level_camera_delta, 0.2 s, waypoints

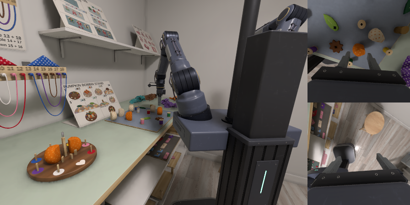R 674 6 1064, 0 100 0, 99 0 11, 110. L 54 270 1119, 0 100 0, 11 0 99, 53. Base. Camera 378, 1 23 97, 100 -3 0

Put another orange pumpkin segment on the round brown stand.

R500500500500500500500 L501510499500501500514 B500500500
